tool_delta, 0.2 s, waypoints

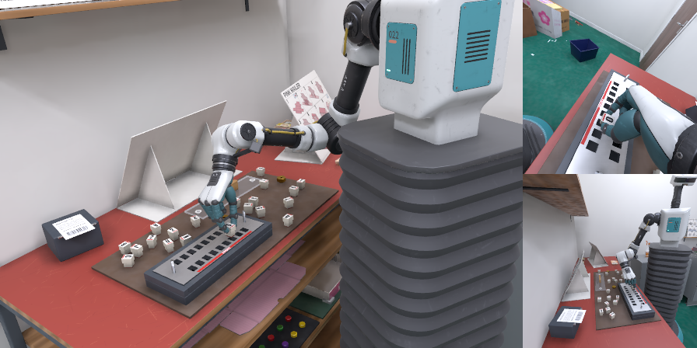R -121 551 954, 21 97 -15, -59 0 -81, 6, tips 15 31 124, 16 60 125, 6 45 63, -10 43 56, -22 42 51. Base. Camera 637, -3 40 92, 100 7 0

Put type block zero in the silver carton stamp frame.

R504499502504501502494t502514496i502487496m500499501r500500500l500500500 B500500500
